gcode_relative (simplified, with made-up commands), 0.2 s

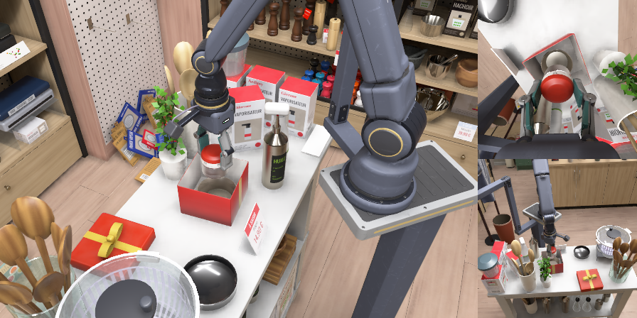R 348 -214 143, 0 0 -100, 44 -90 0, 55. Camera 532 431 761, -25 -68 -69, -94 34 0

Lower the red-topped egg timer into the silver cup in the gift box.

G91 G1 X0.4 Y-0.2 Z-3.8 A0.0 B0.0 C0.0 S42.0
